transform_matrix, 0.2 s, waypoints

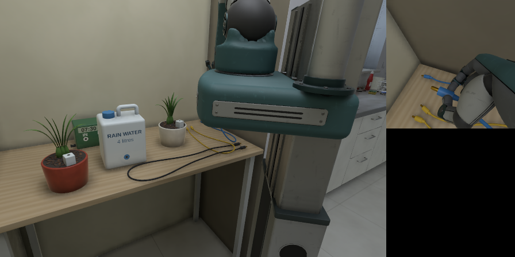R 196 -585 197, 63 -26 -73, -67 -66 -35, 3, tips 18 33 107, 18 56 109, 6 46 62. Base. Camera 89 574 466, 14 -92 -35, -99 -17 4
matrix: 0.388 -0.670 0.633 0.196 -0.710 -0.655 -0.258 -0.585 0.587 -0.349 -0.730 0.197; gripper: 0.003; thumb: 0.018 0.033 0.107; index: 0.018 0.056 0.109; middle: 0.006 0.046 0.062
base: 0.000 0.000 0.000

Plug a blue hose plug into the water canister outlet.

matrix: 0.146 -0.741 0.656 0.180 -0.864 -0.418 -0.280 -0.501 0.482 -0.526 -0.701 0.235; gripper: 0.000; thumb: 0.019 0.047 0.097; index: 0.023 0.036 0.094
base: 0.000 0.000 0.001
